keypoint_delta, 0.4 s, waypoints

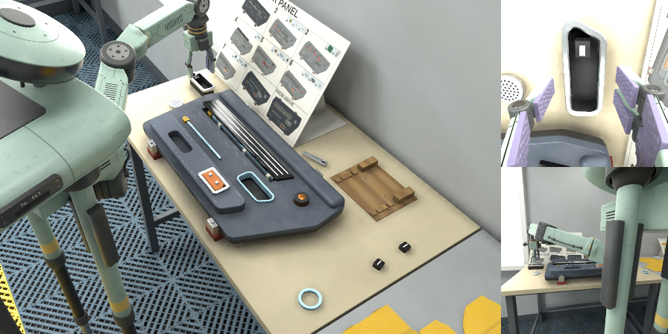R -170 1001 1532, 0 100 0, 84 0 54, 64. Base. Camera 1903, 0 69 72, 100 0 0

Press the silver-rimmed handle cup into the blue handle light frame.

R500527498501501502501501502 B500500500
